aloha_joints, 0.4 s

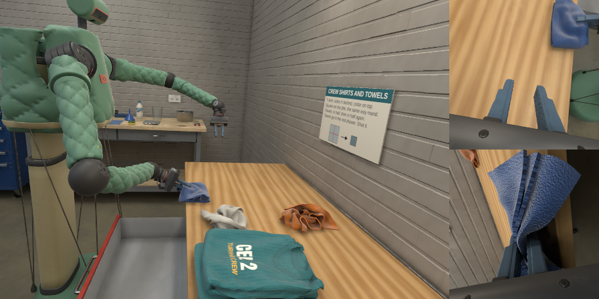R joints 26 47 -82 120 -35 -73 6, 578 -149 844, 91 0 -42, -42 0 -91, 9. L joints 83 53 -101 101 112 -50 -55, 770 191 1058, 0 -58 -82, -100 0 0, 30. Torso joints 873. Base. Camera 542 -1461 1387, 16 96 -24, 99 -14 7
[1.453, 0.922, -1.771, 1.764, 1.948, -0.865, -0.958, 0.27, 0.460, 0.820, -1.439, 2.093, -0.612, -1.272, 0.098, 0.09, 0.873, 0.000, 0.000, 0.000]

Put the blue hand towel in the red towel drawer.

[1.453, 0.923, -1.770, 1.764, 1.948, -0.865, -0.958, 0.27, 0.505, 0.846, -1.429, 2.175, -0.481, -1.307, 0.034, 0.04, 0.873, 0.000, 0.000, 0.000]
